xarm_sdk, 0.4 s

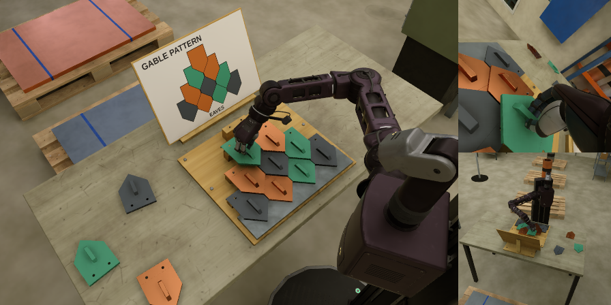R 451 -264 81, 7 0 -100, 44 90 3, 7, tips 13 30 104, 20 50 105, 5 49 105, -9 36 47, -18 36 43. Base. Camera 234 417 1055, 22 -54 -81, -94 -35 -2
arm.set_servo_cartesian([450.6, -264.0, 81.1, 178.5, 3.5, 153.9])
arm.set_gripper_position(78)
arm.move_thumb(12.8, 29.9, 103.9)
arm.move_index(19.7, 50.3, 104.9)
arm.move_middle(4.8, 49.4, 104.8)
arm.move_ring(-8.8, 36.2, 47.0)
arm.move_little(-18.4, 35.5, 43.0)
base.move(0.0, 0.0, 0.0)

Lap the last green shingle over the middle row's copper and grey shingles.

arm.set_servo_cartesian([451.1, -262.6, 80.0, 178.6, 3.4, 153.9])
arm.set_gripper_position(0)
arm.move_thumb(12.7, 42.5, 98.9)
arm.move_index(19.1, 45.5, 103.5)
arm.move_middle(4.5, 41.3, 100.8)
arm.move_ring(-8.9, 36.5, 46.8)
arm.move_little(-18.1, 35.5, 43.1)
base.move(-0.1, 0.1, 0.0)
